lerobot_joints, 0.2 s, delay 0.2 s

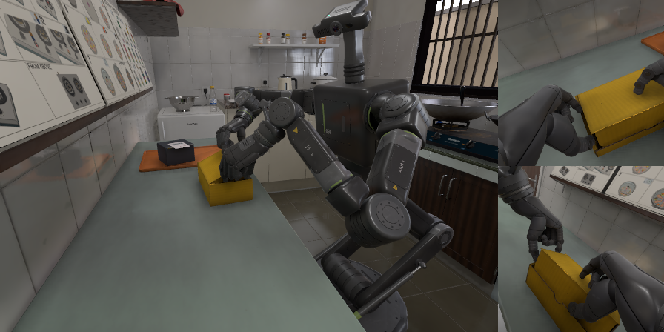R joints 102 48 -93 129 44 -46 77, 467 -18 920, 16 42 -90, 83 43 35, 30, tips 13 16 125, 15 78 126, 6 44 75, -10 40 66, -21 39 60. L joints 57 34 -32 124 47 -96 62, 491 109 900, 0 -38 -93, -100 0 0, 28, tips 15 -17 125, 15 -77 125, 6 -43 74, -10 -41 66, -21 -39 60. Torso joints 183. Base. Camera 669 782 1169, -29 -90 -33, -95 31 -1
{"right_j1.pos": 102.1, "right_j2.pos": 47.8, "right_j3.pos": -93.0, "right_j4.pos": 129.0, "right_j5.pos": 43.5, "right_j6.pos": -45.6, "right_j7.pos": 77.3, "right_grip.pos": 31, "right_thumb_x.pos": 13.5, "right_thumb_y.pos": 16.4, "right_thumb_z.pos": 124.7, "right_index_x.pos": 15.1, "right_index_y.pos": 78.1, "right_index_z.pos": 125.6, "right_middle_x.pos": 5.7, "right_middle_y.pos": 43.8, "right_middle_z.pos": 75.0, "right_ring_x.pos": -9.6, "right_ring_y.pos": 40.1, "right_ring_z.pos": 65.9, "right_little_x.pos": -20.9, "right_little_y.pos": 39.3, "right_little_z.pos": 59.8, "left_j1.pos": 56.7, "left_j2.pos": 33.7, "left_j3.pos": -31.9, "left_j4.pos": 124.0, "left_j5.pos": 47.1, "left_j6.pos": -96.2, "left_j7.pos": 62.1, "left_grip.pos": 29, "left_thumb_x.pos": 15.2, "left_thumb_y.pos": -17.1, "left_thumb_z.pos": 124.7, "left_index_x.pos": 14.9, "left_index_y.pos": -76.9, "left_index_z.pos": 125.3, "left_middle_x.pos": 6.4, "left_middle_y.pos": -43.4, "left_middle_z.pos": 74.0, "left_ring_x.pos": -9.8, "left_ring_y.pos": -40.5, "left_ring_z.pos": 65.9, "left_little_x.pos": -21.5, "left_little_y.pos": -39.0, "left_little_z.pos": 59.9, "t1.pos": 183.2, "forward.pos": 0.0, "left.pos": 0.0, "turn_left.pos": 0.0}

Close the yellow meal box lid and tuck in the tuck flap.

{"right_j1.pos": 109.6, "right_j2.pos": 43.4, "right_j3.pos": -96.2, "right_j4.pos": 121.9, "right_j5.pos": 69.4, "right_j6.pos": -48.5, "right_j7.pos": 69.5, "right_grip.pos": 29, "right_thumb_x.pos": 14.5, "right_thumb_y.pos": 17.4, "right_thumb_z.pos": 124.7, "right_index_x.pos": 15.1, "right_index_y.pos": 76.4, "right_index_z.pos": 125.6, "right_middle_x.pos": 5.8, "right_middle_y.pos": 43.8, "right_middle_z.pos": 73.8, "right_ring_x.pos": -9.9, "right_ring_y.pos": 40.4, "right_ring_z.pos": 66.4, "right_little_x.pos": -21.0, "right_little_y.pos": 39.0, "right_little_z.pos": 59.3, "left_j1.pos": 59.9, "left_j2.pos": 35.1, "left_j3.pos": -28.8, "left_j4.pos": 122.8, "left_j5.pos": 51.8, "left_j6.pos": -98.4, "left_j7.pos": 60.4, "left_grip.pos": 35, "left_thumb_x.pos": 14.8, "left_thumb_y.pos": -14.4, "left_thumb_z.pos": 124.7, "left_index_x.pos": 15.7, "left_index_y.pos": -80.2, "left_index_z.pos": 125.2, "left_middle_x.pos": 5.7, "left_middle_y.pos": -43.5, "left_middle_z.pos": 73.3, "left_ring_x.pos": -9.9, "left_ring_y.pos": -40.6, "left_ring_z.pos": 65.1, "left_little_x.pos": -20.9, "left_little_y.pos": -39.2, "left_little_z.pos": 59.1, "t1.pos": 183.7, "forward.pos": 0.0, "left.pos": 0.1, "turn_left.pos": 0.0}
